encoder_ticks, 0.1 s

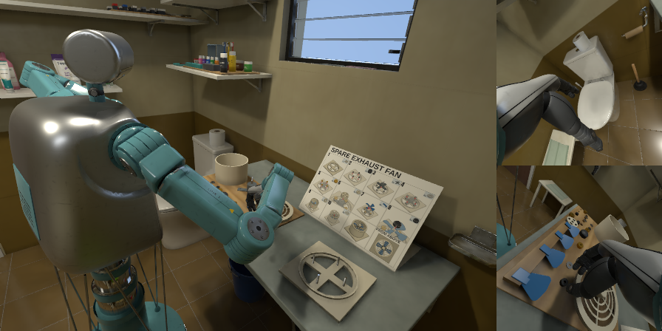R joints 29 54 -25 103 86 -73 -49, 438 -277 65, 0 0 -100, 31 95 0, 29, tips 15 23 124, 24 68 125, 6 67 125. L joints 28 112 -45 136 46 -48 86, 365 446 157, 0 0 -100, -91 -42 0, 96, tips 15 12 123, 21 -106 124, 4 -106 125. Torso joints 316. Base. Camera -194 -767 627, 69 59 -42, 66 -75 4
2384,2665,1760,3219,3021,1218,1493,29,15,23,124,24,68,125,6,67,125,2370,3319,1537,3597,2566,1496,3021,96,15,12,123,21,-106,124,4,-106,125,316,0,0,2048

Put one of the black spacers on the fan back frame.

2372,2651,1751,3196,3009,1234,1470,24,15,28,124,24,66,125,6,66,125,2370,3319,1537,3597,2566,1496,3021,96,15,12,123,21,-106,124,4,-106,125,316,0,0,2048
